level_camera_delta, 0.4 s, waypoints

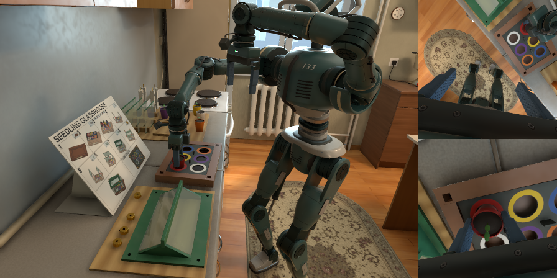R -107 535 942, 0 100 0, 14 0 99, 50. L 107 218 872, 0 100 0, -50 0 87, 110. Base. Camera 596, 1 42 91, 100 -2 0

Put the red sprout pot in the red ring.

R500500500500500500514 L500500500 B500500500
